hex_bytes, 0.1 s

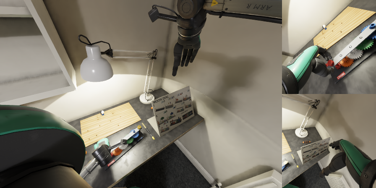R 152 151 378, 0 100 -1, 47 0 88, 96, tips 15 -12 123, 21 106 124, 4 106 125, -13 107 122, -28 104 102. L -206 624 252, -2 100 0, 51 1 -86, 31, tips 14 -23 125, 24 -69 125, 6 -70 125, -10 -41 60, -22 -41 54. Base. Camera 725, 0 60 80, 100 1 0

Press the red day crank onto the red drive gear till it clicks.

8008008008008008000008008008008008008008008008008008008008008008007FF7FF7CF800800800AAF8008008008007F780D80080080080080481E800800800800800800
